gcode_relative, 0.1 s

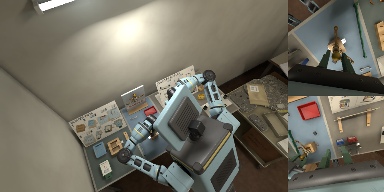R 410 -155 247, -1 0 -100, -31 -95 0, 34. L 423 65 140, 1 1 -100, 87 49 1, 36. Base. Camera 33 381 1394, 46 -34 -82, -70 -70 -11

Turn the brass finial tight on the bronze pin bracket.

T2 G91 G1 X0.0 Y0.0 Z0.0 A0.0 B0.0 C12.0 S36.0
